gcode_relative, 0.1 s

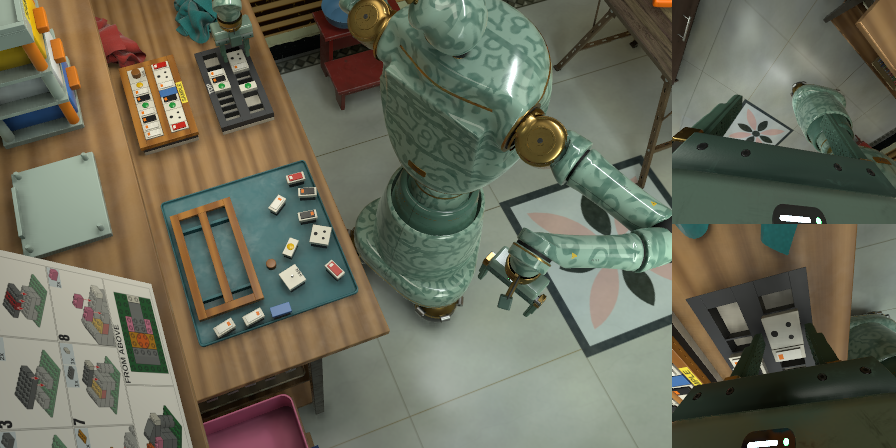R 206 -658 822, 1 0 -100, -91 42 -1, 57. L 330 378 987, 0 0 -100, 0 -100 0, 110. Base. Camera 929 444 2214, -34 -32 -89, -70 72 1

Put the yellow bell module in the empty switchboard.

T1 G91 G1 X8.3 Y15.1 Z9.3 A0.0 B0.0 C1.2 S56.7
